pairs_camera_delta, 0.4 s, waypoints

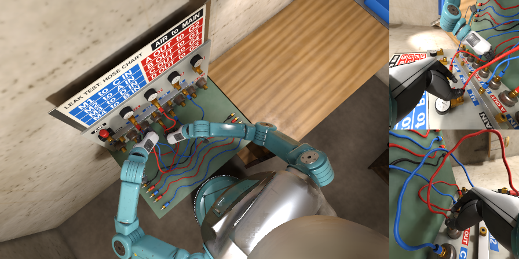R -115 15 1176, -33 -27 91, -83 54 -14, 11, tips 15 28 124, 15 65 126, 6 44 74. L -205 19 972, -46 -31 83, -74 66 -17, 11, tips 15 -29 124, 15 -65 125, 7 -44 75. Base. Camera 2104, 0 -25 -97

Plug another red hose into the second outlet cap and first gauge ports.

R: position x=+60 y=+12 z=-34 rotation rx=+1.7 ry=+4.1 rz=+14.4 grip=+1 thumb thumb_x=+0 thumb_y=+0 thumb_z=+0 index index_x=+0 index_y=+0 index_z=-1 middle middle_x=+1 middle_y=-1 middle_z=-1 | L: position x=+0 y=+36 z=-20 rotation rx=+0.6 ry=-4.1 rz=-13.8 grip=-8 thumb thumb_x=+1 thumb_y=-8 thumb_z=-2 index index_x=+1 index_y=+8 index_z=-2 middle middle_x=+0 middle_y=+0 middle_z=-1 | base forward=+0 left=+0 turn_left=+0.0
